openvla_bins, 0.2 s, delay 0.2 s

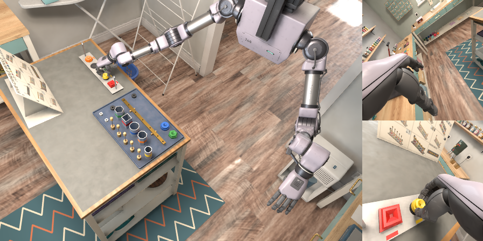R -471 -287 1667, -9 56 82, -99 -10 -4, 24, tips 16 27 124, 22 65 126, 5 66 126, -12 43 56, -28 40 51. L 383 290 1062, -9 57 82, 61 -62 49, 96, tips 15 12 123, 26 -105 124, 5 -106 125, -16 -106 122, -40 -102 103. Base. Camera 1292, 9 -57 -82

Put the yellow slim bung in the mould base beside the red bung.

129 129 130 132 126 130 24 128 128 128 128 128 128 128 128 128 128 128 128 128 128 128 128 128 128 128 128 128 255 128 128 128 128 128 128 128 128 128 128 128 128 128 128 128 128 128 128
